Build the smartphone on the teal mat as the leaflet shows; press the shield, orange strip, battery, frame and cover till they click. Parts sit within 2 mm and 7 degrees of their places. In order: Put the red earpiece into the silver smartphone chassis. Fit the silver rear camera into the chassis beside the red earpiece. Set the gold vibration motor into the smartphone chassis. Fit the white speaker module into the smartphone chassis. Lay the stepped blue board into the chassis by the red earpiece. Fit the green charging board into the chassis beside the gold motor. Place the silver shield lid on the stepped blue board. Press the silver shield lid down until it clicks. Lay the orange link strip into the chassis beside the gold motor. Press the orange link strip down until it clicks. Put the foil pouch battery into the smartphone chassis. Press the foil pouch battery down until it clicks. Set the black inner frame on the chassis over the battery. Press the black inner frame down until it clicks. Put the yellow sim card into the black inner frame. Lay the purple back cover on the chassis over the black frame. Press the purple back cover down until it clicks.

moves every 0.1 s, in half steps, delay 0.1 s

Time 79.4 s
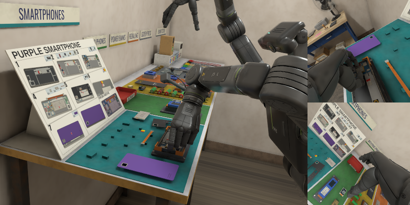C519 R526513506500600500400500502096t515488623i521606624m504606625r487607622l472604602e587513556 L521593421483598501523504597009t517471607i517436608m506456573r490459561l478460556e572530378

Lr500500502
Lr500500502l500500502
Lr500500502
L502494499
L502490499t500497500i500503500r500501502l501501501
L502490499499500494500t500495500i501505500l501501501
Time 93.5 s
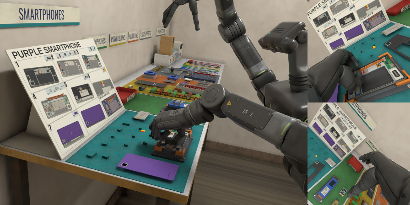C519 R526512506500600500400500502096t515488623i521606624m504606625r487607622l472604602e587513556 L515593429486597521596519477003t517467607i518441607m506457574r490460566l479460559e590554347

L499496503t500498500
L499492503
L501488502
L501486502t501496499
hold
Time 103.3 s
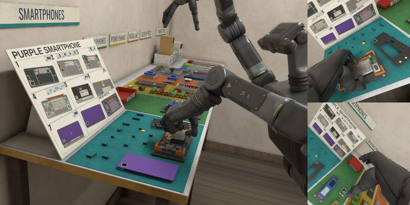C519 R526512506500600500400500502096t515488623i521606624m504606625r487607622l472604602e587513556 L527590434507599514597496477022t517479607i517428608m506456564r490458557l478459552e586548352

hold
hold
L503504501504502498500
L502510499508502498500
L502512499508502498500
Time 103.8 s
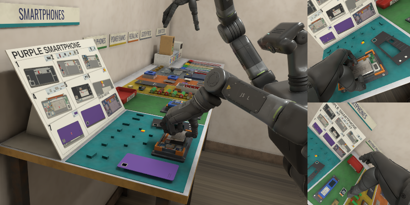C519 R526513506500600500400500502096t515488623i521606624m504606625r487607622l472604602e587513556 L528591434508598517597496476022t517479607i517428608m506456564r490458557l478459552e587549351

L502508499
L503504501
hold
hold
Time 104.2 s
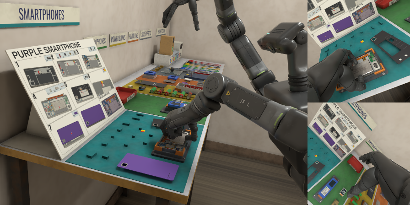C519 R526513506500600500400500502096t515488623i521606624m504606625r487607622l472604602e587513556 L528593434509598518597496476022t517479607i517428608m506456564r490458557l478459552e587551350

L501498502t500497499i501504499
Lt500499500i500501500
Lt500501500i500499500
Lt500502500i500498500
Lt500503500i500497500
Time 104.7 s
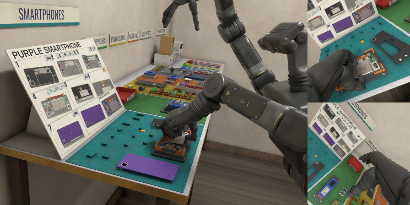C519 R526513506500600500400500502096t515488623i521606624m504606625r487607622l472604602e587513556 L527593434509598518597496476023t517480607i517428608m506456564r490458557l478459552e587551350

Lt499503500
Lt498503501i499498500
hold
Lt500502500
Lt499501500
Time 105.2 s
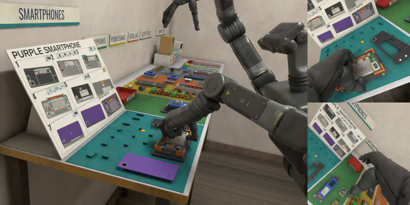C519 R526513506500600500400500502096t515488623i521606624m504606625r487607622l472604602e587513556 L527593434509598518597496476028t516483607i516424608m506456564r490458557l478459552e587550350

Lt500501500
hold
Lt501501500
hold
hold
hold
hold
hold
hold
hold
hold
hold
hold
hold
hold
hold
hold
hold
hold
hold
hold
hold
Lt501501500
hold
hold
Lt500501500
hold
hold
hold
hold
hold
hold
Lt499500500
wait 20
Lt499499500
hold
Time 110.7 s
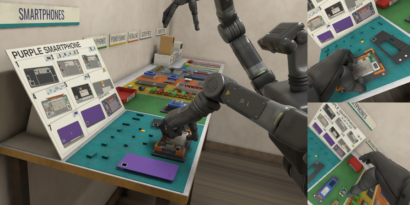C519 R526513506500600500400500502096t515488623i521606624m504606625r487607622l472604602e587513556 L527593434509598518597496476028t516483607i516424608m506456564r490458557l478459552e587550350

hold
hold
hold
Lt499501500
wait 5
L503496501t500501500
L503494501t500498500i500503500m500501510r500502509l501502508
L501494502496500502500t501492500i501509500
L501494502491500505500t502488500i501512500
L501496502489500505500t502490500i501505500
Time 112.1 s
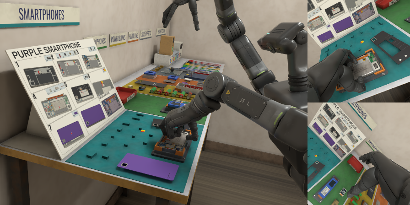C519 R526513506500600500400500502096t515488623i521606624m504606625r487607622l472604602e587513556 L527592434508598517597496476020t516478607i517430608m506457573r490460565l479461559e586550351

L501496502489500505500i501504500
L501498502489500505500t501497500
L501498502489500505500t499506499i500503499r500500499l500500499
L501498502489500505500t500502498i501505498m500500497r500500497l500500497
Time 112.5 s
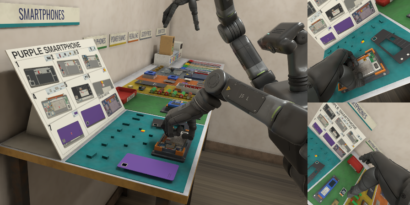C519 R526512506500600500400500502096t515488623i521606624m504606625r487607622l472604602e587513556 L527592434505599509597498476009t518470607i518436608m506457574r490460566l479461560e585548353

L501498502489500505500t500498500i500501500m500500501r500499500l500501500
L503498501489500505500t500498500i500501500m500500501l500500501
L501498502489500505500t500500501i499498501r500500502
L503500501t500498500
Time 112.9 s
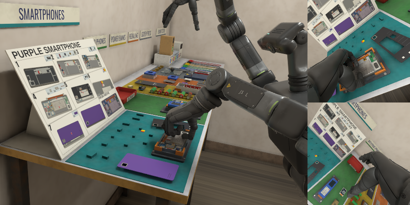C519 R526513506500600500400500502096t515488623i521606624m504606625r487607622l472604602e587513556 L527592433501600502597499476008t517471606i518438607m506457574r490459566l479461559e584546355

L501502502
L503508501
L501514502
L503516501
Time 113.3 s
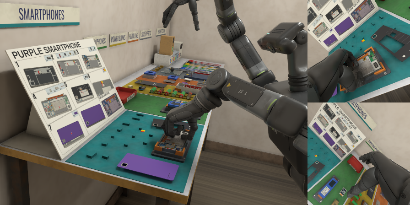C519 R526512506500600500400500502096t515488623i521606624m504606625r487607622l472604602e587513556 L527593433500600500597500476007t517469606i518437607m506457574r490460567l479461560e583546355

L503518501e499502498
L503520501
hold
Lt501499501i500501501r500500499
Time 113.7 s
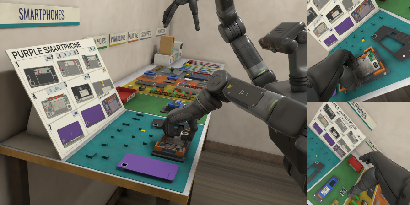C519 R526513506500600500400500502096t515488623i521606624m504606625r487607622l472604602e587513556 L527594433499600501597501477007t517469605i518437607m506457574r490460567l479461560e583546355

Lt501497500i500502500m500500497r500500497l500500498
hold
L505506502i500502500m500500497r500500497l501500497
L505490502m500500497r500500497
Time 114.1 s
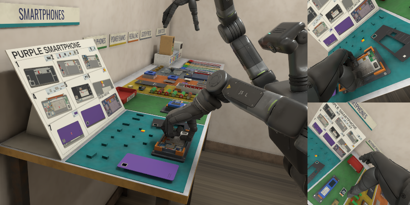C519 R526513506500600500400500502096t515488623i521606624m504606625r487607622l472604602e587513556 L526594433500600501597501477005t517467605i518438606m506457571r490460564l479461558e583546355

L503474514499514498500t500499501i500501501m500500498
L501460538502534499500t499505501i499496501m500500501r500500501l500500501
L500462558506552499500t499510501i499491501m500501503r499499503
L498474566507562496500t499511502i498491501m500500505r499499503l500500503e472506521
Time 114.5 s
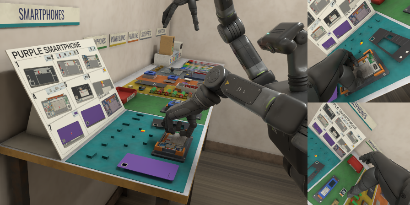C519 R526512506500600500400500502096t515488623i521606624m504606625r487607622l472604602e587513556 L526589438501600501593499463007t517469606i518436607m506457570r490460563l479461557e581545357

L495486565507568496500t499507501i499494501r500500502l500500502e466510526
L495492565507568496500t500503500r500500502
L496496567506570495500i500499500l500500501
L498502566505570493500r500500501
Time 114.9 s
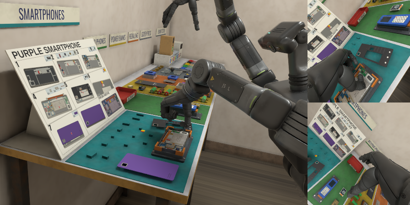C519 R526512506500600500400500502096t515488623i521606624m504606625r487607622l472604602e587513556 L525586451506600504566499425020t517478607i517429608m506457574r490460566l479461559e573548363

L496504567505570493500
L496506567505568493500
L497510564504566494500e442530581
L498514562502560495500e448526587
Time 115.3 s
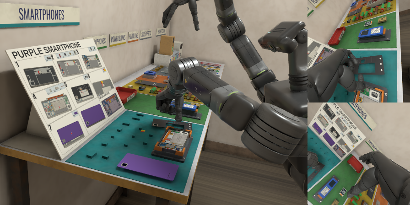C519 R526513506500600500400500502096t515488623i521606624m504606625r487607622l472604602e587513556 L524588465513599503525500403020t517478607i517428608m506457574r490460566l479461560e561555377

L499520547501546497500e460526572
L500522531501526497500e478520545
L502520513500510500500
L502510504
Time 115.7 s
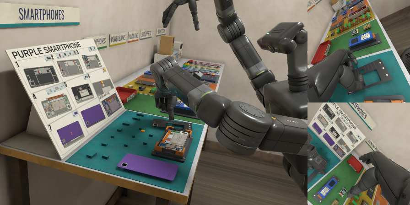C519 R526512507500600500400500502096t515488623i521606624m504606625r487607622l472604602e587513556 L524592473516599500497500400020t517478607i517428608m506457574r490460566l479461560e556558387

hold
L502500499500500500500
hold
hold
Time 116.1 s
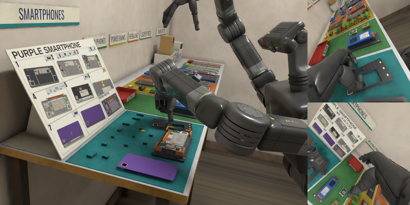C519 R526513506500600500400500502096t515488623i521606624m504606625r487607622l472604602e587513556 L524593473516599499497500400020t517478607i517428608m506457574r490460566l479461560e556559387

L504502500
L509508500
L511514499
L510516497
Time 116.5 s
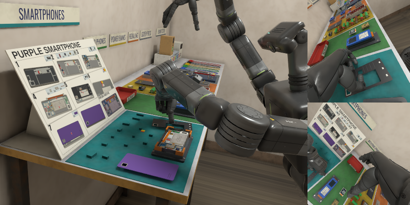C519 R526513506500600500400500502096t515488623i521606624m504606625r487607622l472604602e587513556 L525595473516599499497500400020t517478607i517428608m506457574r490460566l479461560e556560386

L506512499
L504508500
L502504499
L502502499
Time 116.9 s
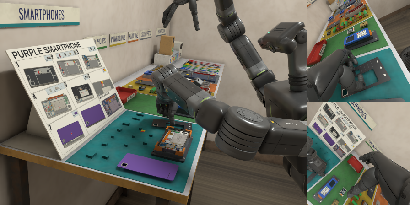C519 R526513506500600500400500502096t515488623i521606624m504606625r487607622l472604602e587513556 L526597473516599499497500400020t517478607i517428608m506457574r490460566l479461560e556561385

hold
Lt500497500i500503500
Lt500495500i500505500
Li501505500
Li501505500
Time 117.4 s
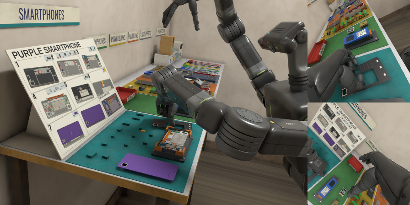C519 R526513506500600500400500502096t515488623i521606624m504606625r487607622l472604602e587513556 L526597473516599499497500400015t517474607i517432608m506457574r490460566l479461560e556561385

Li501505500
Lt500502500i500501500
Lt500500499i500502499m500500499r500500499l500500499
Lt500498498i500503498m500500497r500500497l500500497
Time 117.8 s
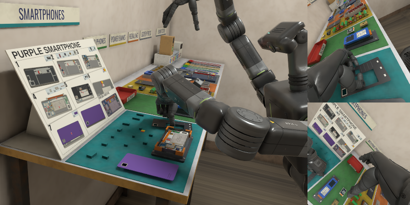C519 R526513506500600500400500502096t515488623i521606624m504606625r487607622l472604602e587513556 L526597473516599499497500400013t517474607i518435608m506457574r490460566l479461560e556561385

hold
Lt501495499i501505498m500500497r500500497l501500497
Li501506498m500500497r500500497
Lt500495498i501507497m500500497r500500497l501499498
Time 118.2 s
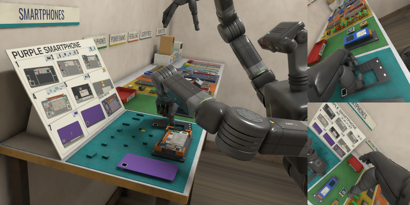C519 R526513506500600500400500502096t515488623i521606624m504606625r487607622l472604602e587513556 L526597473516599499497500400012t517473607i518435608m506457571r490460563l479461556e556561385

Lt500494498i501508497m500500497r500500497l500499498
hold
L502492499m500500497r500499497l500500498
L501484497
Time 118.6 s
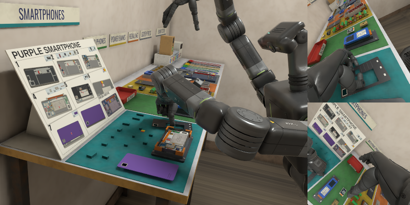C519 R526513506500600500400500502096t515488623i521606624m504606625r487607622l472604602e587513556 L526597473516599499497500400012t517473607i517435608m506457567r490460559l479460554e556561386

L499472489500494500500m500500497r500499498l500499498
L499464476500482500500
L496460462503466501500m500499498r500499499
L495466451503452501500e537472436
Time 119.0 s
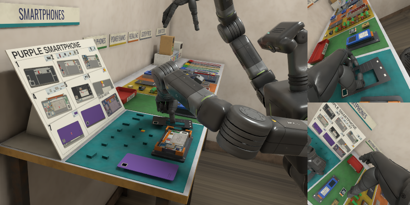C519 R526513507500600500400500502096t515488623i521606624m504606625r487607622l472604602e587513556 L525592470516599501505500400012t517473607i517435608m506456564r490459557l478459552e559558381

L492474444500444500500e544470433
L493480441500440500500r499499499l500499499e548470435
L493482441501440502500
L494486440501438502500
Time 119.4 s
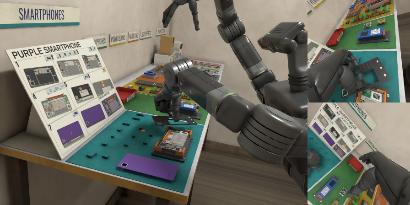C519 R526512506500600500400500502096t515488623i521606624m504606625r487607622l472604602e587513556 L523587459514599508542501409013t517473608i517435608m506455563r490457556l478458551e568552367

L493490443500438500500
L493492443500438500500
L493496443501438502500e545480464
L493498441501438502500
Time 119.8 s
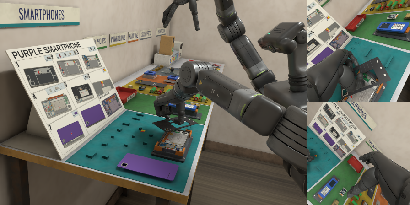C519 R526513506500600500400500502096t515488623i521606624m504606625r487607622l472604602e587513556 L522586448509599513576502435013t517473608i517435608m506455563r490457556l478458551e578548358

L494502445501440502500
L494508449500446500500
L494514458500458500500
L497518472500476500500
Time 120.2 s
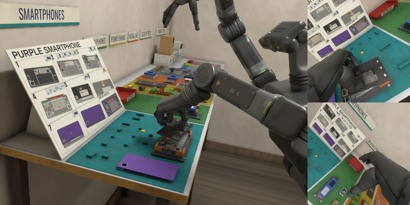C519 R526513506500600500400500502096t515488623i521606624m504606625r487607622l472604602e587513556 L520587437502599516595503469013t517473608i517435608m506455563r490457556l478458551e584547354

L500516487500488500500
L503508496
hold
hold
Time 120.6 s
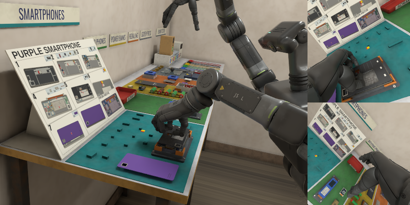C519 R526513506500600500400500502096t515488623i521606624m504606625r487607622l472604602e587513556 L519590434501599517597503477013t517473608i517435608m506455563r490457556l478458551e585548353

hold
hold
L501504502498500496500
L501508502499500494500
L501512502
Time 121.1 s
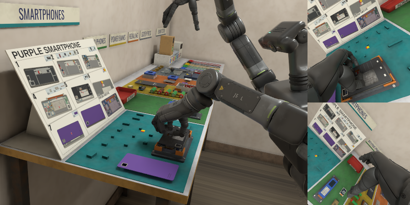C519 R526513506500600500400500502096t515488623i521606624m504606625r487607622l472604602e587513556 L519591434503599516597501477013t517473608i517435608m506455563r490457556l478458551e584548353

L501510502e499496503
L503506501e501496502
L503500501500500500500
hold
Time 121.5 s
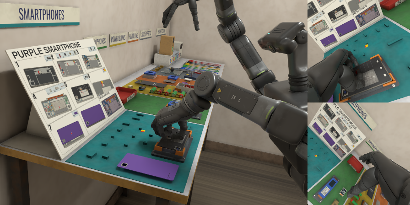C519 R526513506500600500400500503096t515488623i521606624m504606625r487607622l472604602e587513556 L519593434504599516597500477013t517473607i517435608m506455563r490457556l478458551e584548353

hold
hold
Lt500497498i501504499
Lt500500499i500501500
Lt500501500i500499500
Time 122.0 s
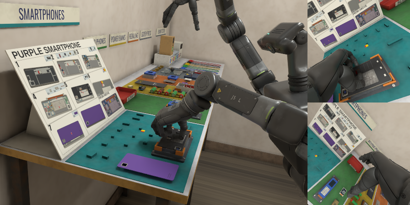C519 R526512506500600500400500502096t515488623i521606624m504606625r487607622l472604602e587513556 L519593434504599516597500477013t517473607i518435608m506455563r490457556l478458551e584548353

Lt500502500i500498500
Lt500503500i500497499
Lt499504500i499497500
Lt500501500i499496500m500501504r500501504l501502502
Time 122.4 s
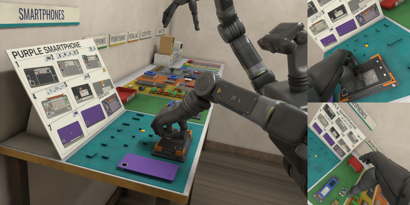C519 R526513506500600500400500502096t515488623i521606624m504606625r487607622l472604602e587513556 L519593434504599516597500477017t517476607i517433608m506455563r490457556l478458551e584548353

Li500498500m500500506l500501502
Lm500500506r501503504l500501504
Lt500499499m500500506r500501505l500501503
Lm500501505r500501505l501502505
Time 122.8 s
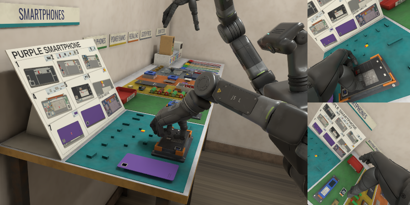C519 R526513506500600500400500502096t515488623i521606624m504606625r487607622l472604602e587513556 L519593434504599516597500477018t517476607i517430608m506456569r490460561l478459554e584548353

Lr500499503l501501504
Lm500500502r500500502l501501503
Lr500500502
L501494502l500500501
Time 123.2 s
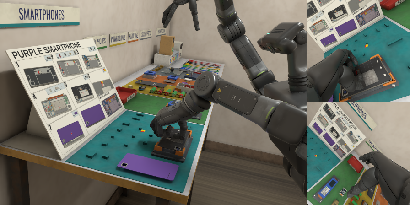C519 R526513506500600500400500502096t515488623i521606624m504606625r487607622l472604602e587513556 L519593434504599516597500477017t517476606i517430608m506457574r490460565l479461559e584548353

L504492500498500501500
L516492501490504503500
L530494501482506505500
L539496503479508506500
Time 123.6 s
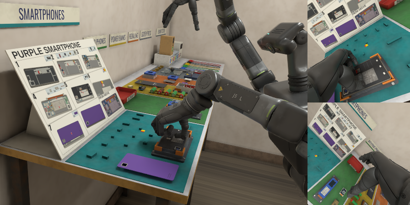C519 R526513506500600500400500502096t515488623i521606624m504606625r487607622l472604602e587513556 L522592434503599510597500475017t517476606i517430608m506457574r490460566l479461560e584547354

L537498502479506506500
L526500503486504503500
L512504501494502501500
L503512501
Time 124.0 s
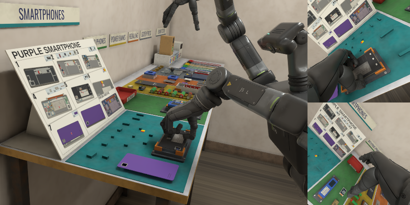C519 R526513506500600500400500502096t515488623i521606624m504606625r487607622l472604602e587513556 L527592434500600500596500472017t517476606i517430608m506457574r490460566l479461560e584545355

L503518501
L503522501
L503528501i499499501
Lt501501501
